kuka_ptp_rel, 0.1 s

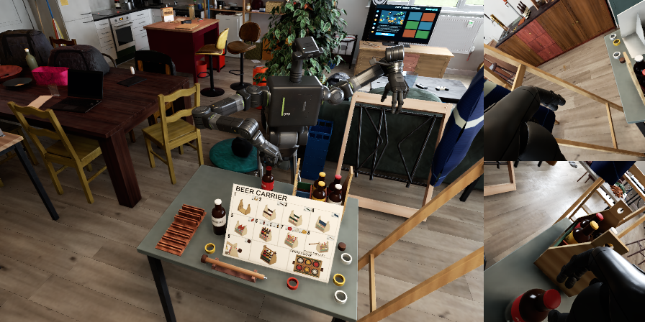R joints 81 59 -72 108 108 -69 -36, 413 -178 202, 0 0 -100, 13 99 0, 37, tips 15 20 124, 24 73 126, 6 73 125, -10 40 66, -21 39 60. L joints 18 119 22 113 114 -79 31, 337 356 460, 0 0 -100, -100 0 0, 96, tips 15 12 123, 24 -105 124, 6 -106 125, -10 -40 66, -21 -39 60. Torso joints 314. Base. Camera 1476 -379 993, -81 5 -59, 6 100 1

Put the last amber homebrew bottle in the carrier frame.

R: PTP_REL {A1 -0.16, A2 0.24, A3 -1.59, A4 0.16, A5 -0.32, A6 1.53, A7 -0.63}
R: GRIP(37.3)
